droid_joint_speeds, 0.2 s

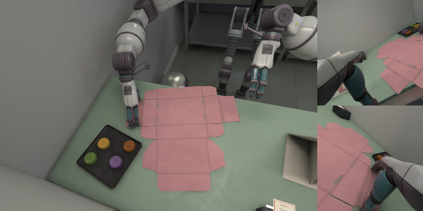R joints 89 59 -56 79 76 -56 -4, 862 -481 895, 1 0 -100, 96 30 1, 119, tips 19 -15 151, 30 134 150, 5 137 151. L joints 86 28 -56 128 21 -106 64, 676 7 1017, 24 0 -97, -97 0 -24, 119, tips 21 41 133, 30 -156 134, 6 -157 135. Torso joints 414. Base. Camera 1261 -118 1654, -49 -29 -82, -33 94 -14

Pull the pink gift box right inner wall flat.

[-0.10, 0.13, -0.03, 0.48, -0.39, 0.00, 0.78, 0.05, 0.000, 0.000, 0.000, 0.000, 0.000, 0.000, 0.000, 0.000, 0.000, -0.16, 0.01, -0.29, 0.18, -0.59, 0.11, 0.16, 0.00, 0.000, -0.035, 0.029, 0.000, 0.036, 0.030, 0.000, 0.037, 0.030, 0.000, 0.000, 0.000, 0.00]
